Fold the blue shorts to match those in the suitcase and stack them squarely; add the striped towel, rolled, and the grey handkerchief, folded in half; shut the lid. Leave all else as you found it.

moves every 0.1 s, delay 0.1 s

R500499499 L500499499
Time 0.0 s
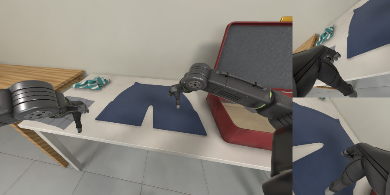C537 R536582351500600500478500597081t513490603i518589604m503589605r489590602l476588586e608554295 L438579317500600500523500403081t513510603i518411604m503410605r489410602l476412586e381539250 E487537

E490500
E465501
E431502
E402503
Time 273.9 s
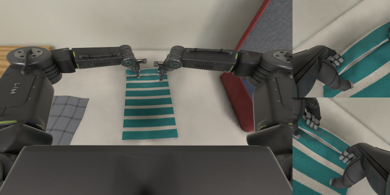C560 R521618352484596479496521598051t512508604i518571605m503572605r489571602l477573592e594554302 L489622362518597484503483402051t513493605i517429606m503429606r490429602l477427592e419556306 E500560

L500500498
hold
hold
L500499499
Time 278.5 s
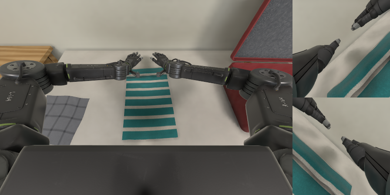C560 R518618373478591536474459588024t548587562i522619582m504626588r485618585l467603572e596567298 L485617371518591537482540410022t547413562i522384587m504371586r485378582l467397571e409562300 E500560

R503510503502502498500e495505502 L498510503502498502500
R503517505504503498500 L497518505503496503500
R503524507505504497500t501500499 L496524506505496503500
R503528506505505497500 L497528506505496503500
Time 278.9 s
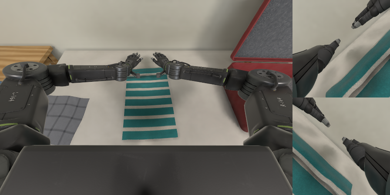C560 R519620374480590538475458587025t546587563i523620581m504629585r485621582l467603572e595569298 L485620372516591539483541411023t547412562i522382585m504371586r485378582l467397571e410564301 E500560

R502529505504504497500 L498530504505496503500
R501528503504503498500 L499528503e513519500
R500526501 L499526501503498501500e510516499
R500521500 L500520500
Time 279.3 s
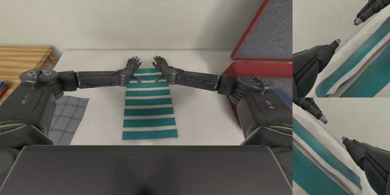C560 R520629376485589543477455586025t547587562i523620581m504629585r485621582l467603572e592576297 L484629374511589544485545412023t547412562i522382585m504371586r485378582l467397571e414572300 E500560

R500516499 L500516499
R500509499501500500500 L500509499
hold
hold
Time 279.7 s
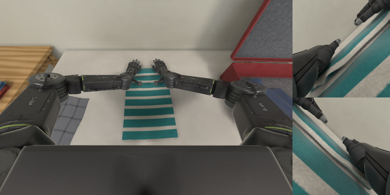C560 R520635376485589544478454586025t547587562i523620581m504629585r485621582l467603572e590580297 L484635375511588545486547413023t547412562i522382585m504371586r485378582l467397571e416575300 E500560

hold
hold
R500501499 L500500499
R500502499 L500502499
R500504498 L500504499
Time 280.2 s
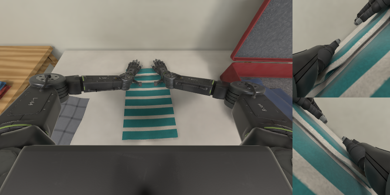C560 R520636376485588545478453585025t547587562i523620581m504629585r485621582l467603572e590581296 L484636375511588545486547413023t547412562i522382585m504371586r485378582l467397571e416575300 E500560

R500505498500500501500 L500505498501501499500
R500505498 L500505498
R500505498 L500505498
R499504498 L500504499
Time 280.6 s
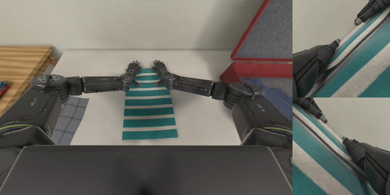C560 R520638376485588544478453586025t547587562i523620581m504629585r485621582l467603572e589582296 L484637375512588546485547413023t547412562i522382585m504371586r485378582l467397571e416577299 E500560

hold
hold
hold
R500499499
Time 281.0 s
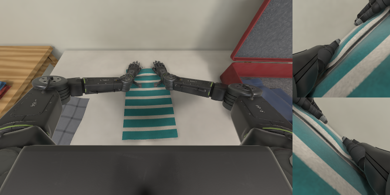C560 R520639376484588544478453586025t547587562i523620581m504629585r485621582l467603572e589583296 L484639375512588546485547413023t547412562i522382585m504371586r485378582l467397571e416578299 E500560

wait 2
R501498497e500496502 L500498496
R501497494 L500497494
R500496491 L500497490500500501500
R500496488501500499500 L500497488
R500497487 L500497486
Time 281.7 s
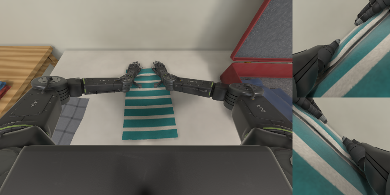C560 R520638375484588545478453586025t547587562i523620581m504629585r485621582l467603572e590582296 L484638373512588546485547413023t547412562i522382585m504371586r485378582l467397571e416578299 E500560

R500498485 L500498485
R500498485500500500500 L500499485
R500499485 L500499485
R500499484 L500499485e495499498
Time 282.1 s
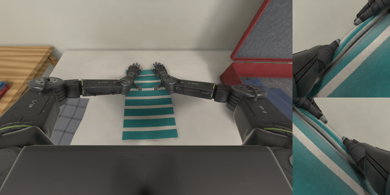C560 R520638371485588545478452585025t547587562i523620581m504629585r485621582l467603572e592582294 L484638369511588546485547413023t547412562i522382585m504371586r485378582l467397571e414578298 E500560

R500499484 L500499484
R500499484 L500499484
R500499485 L500499484
R500499485 L500499485
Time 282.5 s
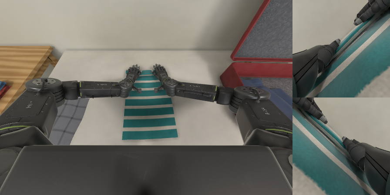C560 R520637366485588545478453585025t547587562i523620581m504629585r485621582l467603572e594583292 L484637364511588546485547413023t547412562i522382585m504371586r485378582l467397571e412578297 E500560

R499499485e504499497 L500499485
R500499484e504499497 L500499485
R500499485 L500499485
R500499485 L500499486
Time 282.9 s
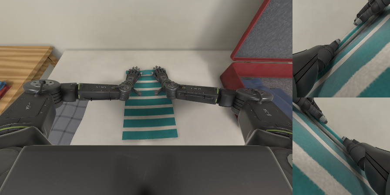C560 R520637361485588545478452585025t547587562i523620581m504629585r485621582l467603572e596583291 L484637360511588546485547413023t547412562i522382585m504371586r485378582l467397571e410578295 E500560

R500499487 L500499487
R500499489 L500499489
R500499492 L500499492
hold
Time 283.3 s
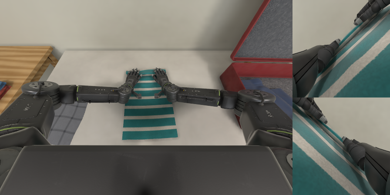C560 R520637357485588545478453585025t547587562i523620581m504629585r485621582l467603572e597583289 L484637356511588546485547413023t547412562i522382585m504371586r485378582l467397571e409579294 E500560

L500500497
hold
hold
hold
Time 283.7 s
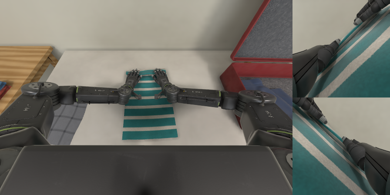C560 R520637356485588545478453585025t547587562i523620581m504629585r485621582l467603572e598584289 L484637354511588546485547413023t547412562i522382585m504371586r485378582l467397571e409579294 E500560

R500495502499500500500 L500495502499499500500
R499492505497500499500 L499491505497499500500
R499491511496500499500 L499490510496499500500e502488508
R499492516496499499500 L499492515496499500500
R500495521497498499500 L500495520497499500500
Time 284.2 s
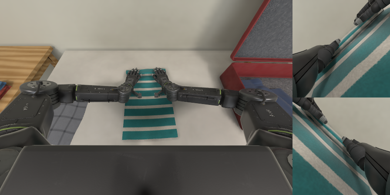C560 R520636358485589543478455586025t547587562i523620581m504629585r485621582l467603572e597582290 L484636356511589544486545412023t547412562i522382585m504371586r485378582l467397571e409578295 E500560

R500497525497498499500e491489513 L500496523497498500500
R500498525e490489513 L500498523
R500499523498498500500e490491511 L500499520498498501500
R500502517 L500502515
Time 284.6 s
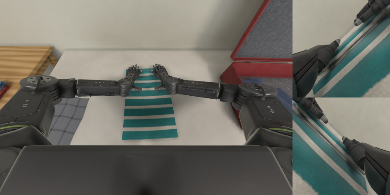C560 R520635365486591539476458588025t547587562i523620581m504629585r485621582l467603572e595579294 L484634363510591541487542410023t547412562i522382585m504371586r485378582l467397571e411575297 E500560

R500507512 L500507509499498500500
R501509507500499500500 L500510505
R500510503 L500510502
R500507501 L500507500
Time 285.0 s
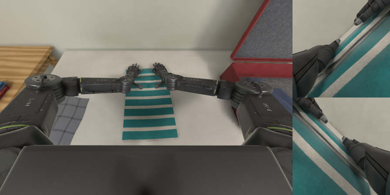C560 R520637370485591538474459588025t547587562i523620581m504629585r485621582l467603572e593579296 L483637367509592539488540409023t547412562i522382585m504371586r485378582l467397571e414576299 E500560

hold
L500501499
hold
hold
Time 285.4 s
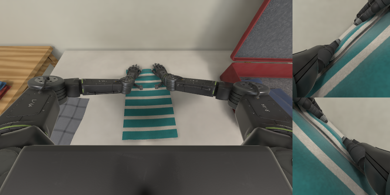C560 R520639370485591538474459588025t547587562i523620581m504629585r485621582l467603572e592580295 L484639367509591539489540409023t547412562i522382585m504371586r485378582l467397571e414577298 E500560

R500499496 L500499497
R500499493 L500499494
R500499489 L500499490
R500499486 L500499487
R500499485 L500499485i500501500
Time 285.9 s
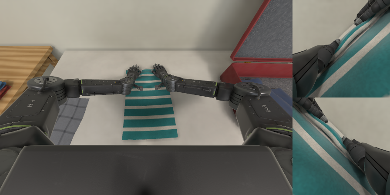C560 R520638368485591538474459588025t547587562i523620581m504629585r485621582l467603572e593580295 L484638365509591540489540409023t547412562i522382584m504371586r485378582l467397571e414577298 E500560

R500499484 L500499484501501501500t500501501i501497496e495499498
R500499484t499500501 L500499484
R500499483500501500500 L500499485i501496495
R500499483 L500499484500501500500i500501500
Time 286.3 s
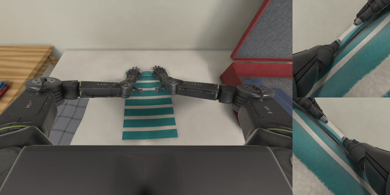C560 R520638363485591538474459588025t547587562i523620581m504629585r485621582l467603572e595581293 L484638361509591540488541410024t547413563i522381584m504371586r485378582l467397571e412577297 E500560

R500499483e504500497 L500499484t500499500i500501500
R500499483 L500499484i500497496l500500501
R500499483 L500499484500501500500
R500499484500501500500 L500499485t500500499l500499500
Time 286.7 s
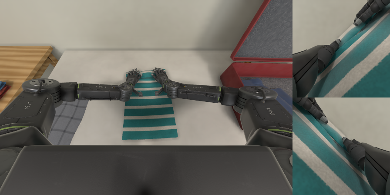C560 R520638358485591538475459588025t546587563i523620581m504629585r485621582l467603572e597581291 L484638356509591540487541410023t547413563i522383585m504371586r485378582l467397572e410577296 E500560

R499499484t501500500 L500499485t500500499
R500499485 L500499486t501500500i500501500
R500499486 L500499487500501500500t500500501l500499499
R500499489 L500499489i500497496
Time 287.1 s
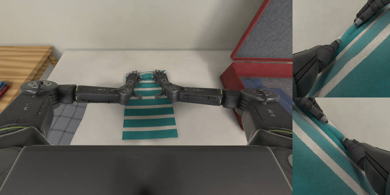C560 R520638353486591538476459588025t547587563i523620581m504629585r485621582l467603572e598582290 L484638351509591540487541410023t547413562i522383586m504371586r485378582l467396571e409578294 E500560

R500499491 L500499492t499500500
L500499495t501500500
Lt500500499i501497496
Lt500499500i500501500
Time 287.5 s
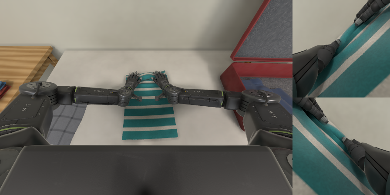C560 R520638351486591538476459588025t547587563i523620581m504629585r485621582l467603572e599582289 L484638349509591540486541410024t547413563i522382584m504371586r485378582l467395570e408579294 E500560

hold
Li501497496
Lt501500500
R500498499 L500499499t500500501
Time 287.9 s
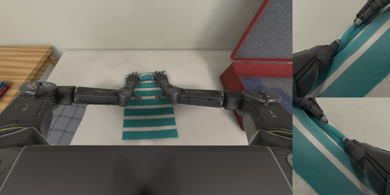C560 R520638351486591538476459588025t547587563i523620581m504629585r485621582l467603572e599582289 L484637349509591540486541410023t547412562i522383585m504371586r485378582l467395570e408579294 E500560

R500493499500501499500 L500494498e500494503
R499487499 L499488498499500500500t499500500i500498497
R500479501497502500500 L499480500496499499500i500501500
R500474504493503501500e501480511 L498474504493497499500
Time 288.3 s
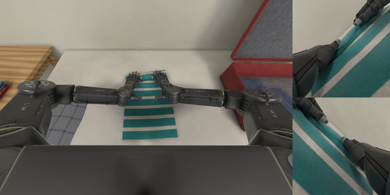C560 R520635351487591538476460588025t547587563i523620581m504629585r485621582l467603572e600581289 L484635349509591539486540410024t546413563i522382584m504371586r485378582l467395570e408577294 E500560

R502471510489505501500 L498471510489496498500i500497496
R503471515486506501500 L497470516486495498500
R503473519484506501500 L497473518484494497500
R503476520482506501500 L497475519483494497500
